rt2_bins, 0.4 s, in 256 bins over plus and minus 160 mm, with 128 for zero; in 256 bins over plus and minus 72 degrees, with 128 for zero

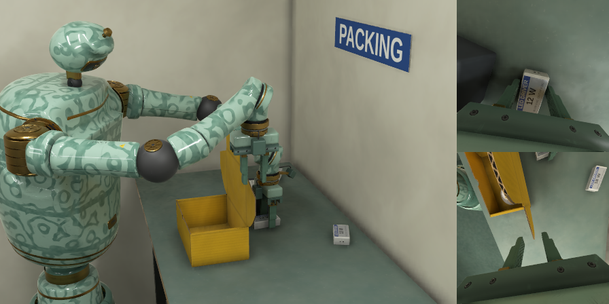R 561 -50 254, -2 4 -100, 90 43 0, 36. L 556 221 16, -1 -1 -100, 51 -86 0, 54. Base. Camera 788 -1403 782, -20 93 -32, 98 20 -2

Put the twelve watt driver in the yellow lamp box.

0 128 128 128 128 128 128 171 128 129 144 128 128 128 165 128 128 128
